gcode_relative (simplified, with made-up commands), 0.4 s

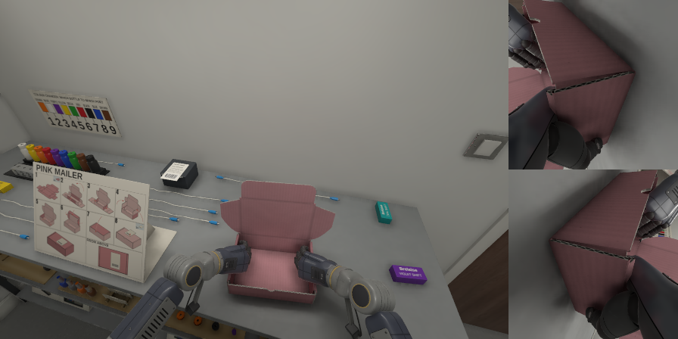R 514 -111 883, 78 -9 -61, 3 99 -12, 3, tips 10 39 122, 21 57 123, 5 57 123, -12 57 122, -28 59 109. L 512 119 876, 76 13 -63, -5 99 14, 4, tips 13 -38 122, 20 -57 124, 3 -56 125, -12 -55 121, -28 -55 109. Base. Head 7 38. Camera 116 10 1534, 78 10 -61, 13 -99 0

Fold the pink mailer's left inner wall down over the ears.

T1 G91 G1 X0.0 Y0.0 Z0.0 A0.0 B0.0 C0.0 S0.0
T2 G91 G1 X-0.4 Y0.2 Z-2.8 A0.5 B-0.7 C-0.3 S0.4
T2 M100 (thumb) 0.2 -3.1 -2.8
T2 M100 (index) -0.4 2.2 -1.2
T2 M100 (middle) -0.3 2.2 -1.0
